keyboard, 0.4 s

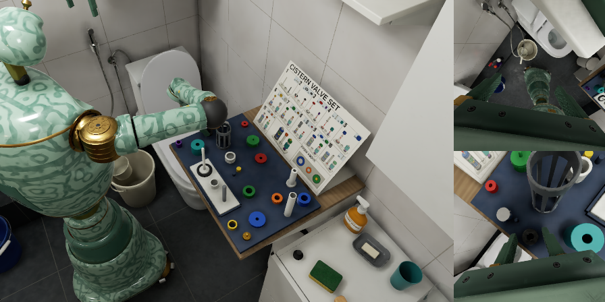R -67 1065 942, 46 88 -8, -17 0 -98, 51. L -528 723 1227, 0 100 0, 87 0 -50, 110. Base. Camera 1115, 1 79 61, 100 -1 0

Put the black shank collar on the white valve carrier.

R> f14 x19
